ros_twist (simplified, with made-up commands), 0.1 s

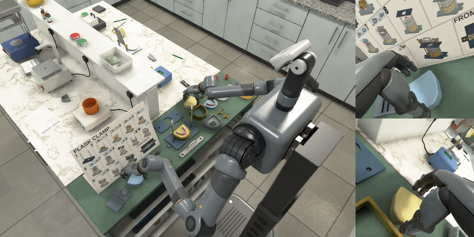R 632 -165 939, 1 0 -100, 97 22 1, 76, tips 17 1 124, 28 93 124, 6 93 125, -17 94 121. L 462 414 952, 1 0 -100, -88 -48 -1, 81, tips 16 3 124, 28 -95 125, 6 -95 125, -17 -95 121. Base. Camera -144 700 2180, 46 -44 -78, -69 -72 0

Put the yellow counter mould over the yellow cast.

right_twist: {linear: {x: 0.002, y: 0.001, z: -0.027}, angular: {x: 0.00, y: 0.00, z: 0.00}}
right_gripper: {position: 0.077}
right_thumb: {thumb_x: 0.000, thumb_y: 0.000, thumb_z: 0.000}
right_index: {index_x: 0.000, index_y: 0.000, index_z: 0.000}
right_middle: {middle_x: 0.000, middle_y: 0.000, middle_z: 0.000}
right_ring: {ring_x: 0.000, ring_y: 0.000, ring_z: 0.000}
left_twist: {linear: {x: 0.000, y: 0.000, z: 0.000}, angular: {x: 0.00, y: 0.00, z: 0.00}}
left_gripper: {position: 0.081}
left_thumb: {thumb_x: 0.000, thumb_y: 0.000, thumb_z: 0.000}
left_index: {index_x: 0.000, index_y: 0.000, index_z: 0.000}
left_middle: {middle_x: 0.000, middle_y: 0.000, middle_z: 0.000}
left_ring: {ring_x: 0.000, ring_y: 0.000, ring_z: 0.000}
cmd_vel: {linear: {x: 0.000, y: 0.000}, angular: {z: 0.00}}
